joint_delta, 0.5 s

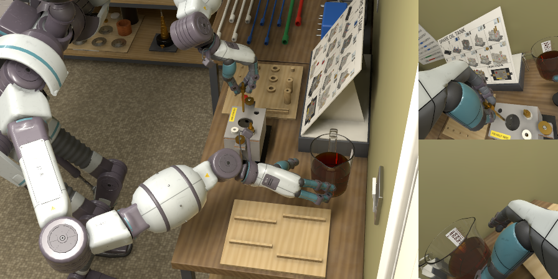R joints 82 56 -58 108 18 -46 129, 878 -229 943, 58 65 -49, 75 -67 0, 116, tips 22 -11 153, 30 126 155, 6 126 154. L joints 150 19 -105 112 81 -98 124, 664 -47 1087, 3 1 -100, -82 -57 -3, 5, tips 21 -45 153, 34 -74 155, 8 -67 154. Torso joints 380. Base. Camera 934 -1412 2238, -19 69 -70, 98 20 -7

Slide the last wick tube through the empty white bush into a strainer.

R500500500501500499500501t500500500i500501500m500500500 L486439513487507491541495t502485495i498510497m500505498 B500500500
